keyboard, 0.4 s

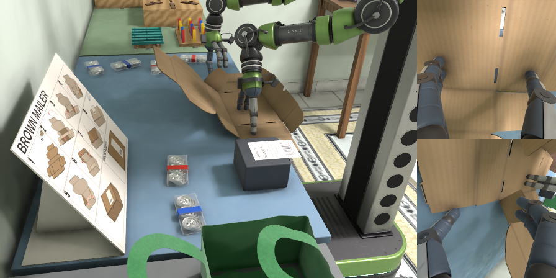R 42 565 1355, 13 75 -65, 34 -65 -68, 92, tips 0 -53 146, 12 56 146, -12 56 146. L 136 600 1065, -1 100 0, 14 0 -99, 126, tips 0 75 146, 12 -74 147, -12 -75 146. Base. Camera 1416, 1 54 84, 100 -2 0

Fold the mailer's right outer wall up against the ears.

R> d7 r36 w11 i2 e1 j1 z6 thumb 0 -2 -1 L> x9 index 0 0 -1 middle 0 0 1
